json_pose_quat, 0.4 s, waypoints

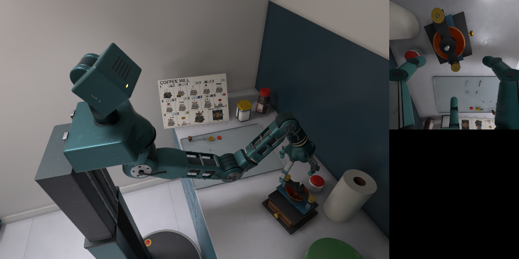R 640 -12 228, -1 0 -100, -89 45 1, 125, tips 0 -70 153, 62 36 153, -62 36 153. Base. Camera 180 -501 991, 11 72 -68, 98 -19 -4
{"arm": {"position": [0.640, -0.012, 0.228], "rotation": [0.003, 0.525, -0.851, -0.004], "gripper": 0.125, "thumb": [0.000, -0.070, 0.153], "index": [0.062, 0.036, 0.153], "middle": [-0.062, 0.036, 0.153]}, "base": [0.000, 0.000, 0.000]}

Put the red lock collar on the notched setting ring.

{"arm": {"position": [0.607, 0.080, 0.200], "rotation": [0.005, 0.595, -0.803, -0.004], "gripper": 0.099, "thumb": [0.000, -0.061, 0.153], "index": [0.048, 0.028, 0.153], "middle": [-0.046, 0.026, 0.153]}}
